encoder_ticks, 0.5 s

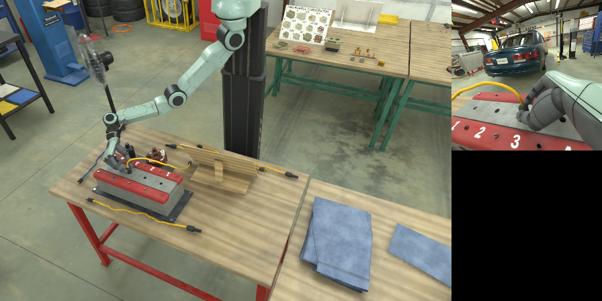R joints 43 45 42 62 -81 -33, 706 -270 147, 12 73 -68, 99 -6 12, 7, tips 25 38 148, 22 74 150, 8 54 76, -13 51 68. Torso joints 700. Base. Camera 1439 591 1186, -67 -31 -67, -41 91 -2
2535,2560,2528,2753,1130,1676,7,25,38,148,22,74,150,8,54,76,-13,51,68,700,0,0,2048

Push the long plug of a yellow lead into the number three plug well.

2524,2573,2545,2697,1100,1751,0,24,71,135,27,41,135,8,54,76,-13,51,68,699,0,0,2048
